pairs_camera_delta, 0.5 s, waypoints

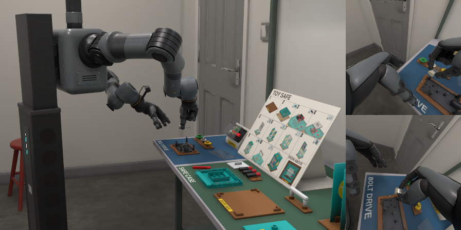R 49 44 1719, -17 95 27, 35 -20 92, 5, tips 17 33 123, 25 62 124, 6 45 63, -14 43 56. L -49 42 1761, 54 84 -4, -29 14 -95, 96, tips 17 13 122, 29 -106 123, 6 -107 125, -18 -107 121. Base. Camera 508, 0 -98 -21

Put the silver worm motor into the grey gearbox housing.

R: position x=-15 y=+35 z=-4 rotation rx=-0.4 ry=-17.6 rz=-3.9 grip=-5 thumb thumb_x=+2 thumb_y=+9 thumb_z=-2 index index_x=-1 index_y=-8 index_z=-2 middle middle_x=+0 middle_y=+0 middle_z=+0 ring ring_x=+0 ring_y=+0 ring_z=+0 | L: position x=+0 y=+0 z=+0 | base forward=+0 left=+0 turn_left=+0.0
